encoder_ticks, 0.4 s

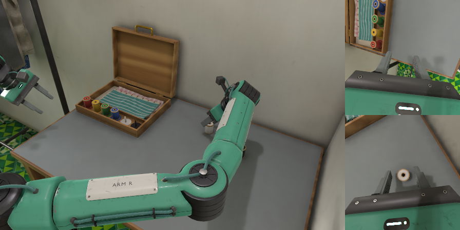R joints 98 69 -95 66 -56 77 -66, 660 -553 59, 29 51 -81, 87 -50 0, 52. L joints 118 31 -95 128 -93 67 -3, 455 -4 142, 40 -33 -86, -86 18 -47, 51. Torso joints 455. Base. Camera -118 -672 676, 75 26 -61, 33 -95 0
3158,2837,962,2803,1413,2923,1294,52,3386,2395,971,3508,988,2806,2017,51,455,0,0,2048

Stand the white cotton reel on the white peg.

3128,2838,962,2804,1419,2898,1277,51,3386,2395,971,3508,988,2806,2017,51,455,0,0,2048
